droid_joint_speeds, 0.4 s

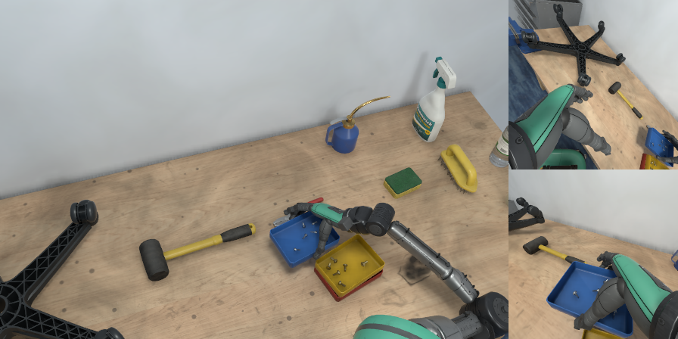R joints -45 41 74 133 84 -59 37, 367 -443 109, 37 46 -81, 85 -53 9, 96, tips 16 -18 120, 21 120 115, 4 104 123, -14 102 120, -28 114 94. L joints 94 43 -41 125 -96 92 -61, 423 20 323, -1 -81 -59, -90 -25 36, 96, tips 15 12 123, 21 -106 124, 4 -106 125, -13 -107 122, -28 -104 102. Torso joints 199. Camera 181 225 1294, 26 -54 -80, -89 -46 2

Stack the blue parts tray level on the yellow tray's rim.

[-0.05, -0.74, 0.42, 0.13, 0.58, -0.39, -0.76, 0.00, 0.000, 0.000, 0.000, 0.000, 0.000, 0.000, 0.000, 0.000, 0.000, 0.000, 0.000, 0.000, 0.000, 0.000, 0.000, 0.00, 0.00, 0.00, 0.00, 0.00, 0.00, 0.00, 0.00, 0.000, 0.000, 0.000, 0.000, 0.000, 0.000, 0.000, 0.000, 0.000, 0.000, 0.000, 0.000, 0.000, 0.000, 0.000, 0.000]
